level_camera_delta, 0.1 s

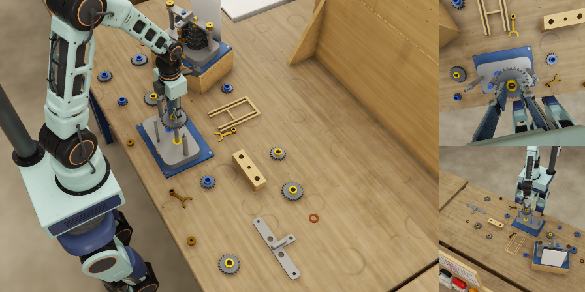R -142 1112 921, -1 100 0, 58 0 -81, 26. Base. Camera 1301, 0 81 58, 100 0 0

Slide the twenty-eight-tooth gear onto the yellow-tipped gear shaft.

R500519500500500500474 B500500500
